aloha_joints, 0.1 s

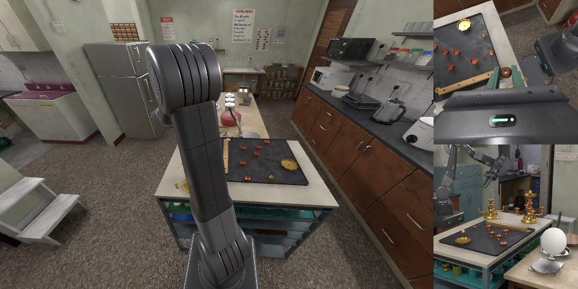R joints -36 25 90 -26 99 -35, 424 76 280, -17 -65 -74, -97 26 0, 24. Torso joints 505. Base. Camera -83 7 679, 79 6 -61, 7 -100 0
[-0.630, 0.435, 1.567, -0.447, 1.735, -0.617, 0.22, 0.505, 0.000, 0.000, 0.000]

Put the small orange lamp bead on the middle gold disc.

[-0.759, 0.463, 1.530, -0.445, 1.746, -0.615, 0.00, 0.505, 0.000, 0.000, 0.000]
